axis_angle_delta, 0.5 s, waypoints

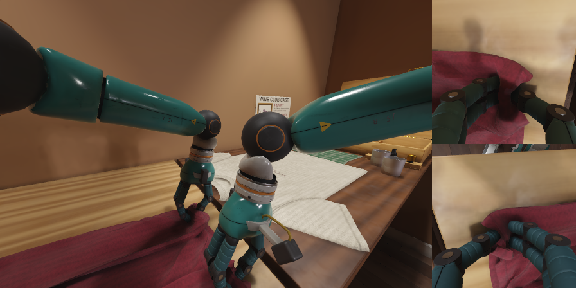R 380 -26 20, -11 20 -97, -45 87 23, 10, tips 0 -14 145, 12 14 147, -12 13 147. L 529 66 20, -10 18 -98, 46 -87 -20, 9, tips 0 15 145, 12 -11 147, -12 -12 147. Base. Head 0 14. Camera 201 0 288, 97 0 -24, 0 -100 0

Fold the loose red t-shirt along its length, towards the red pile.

right position: -0.2 0.3 -0.2; rotation: 0.89 0.45 -0.01 4.6; gripper: 0.0; thumb: 0.0 0.6 0.0; index: 0.0 -0.9 -0.1; middle: 0.0 -0.8 0.0
left position: -0.2 0.4 -0.2; rotation: 0.87 0.50 -0.01 5.3; gripper: 0.0; thumb: 0.0 -0.6 0.0; index: 0.0 0.8 0.0; middle: 0.0 1.1 0.0
head: 0.0 -0.2
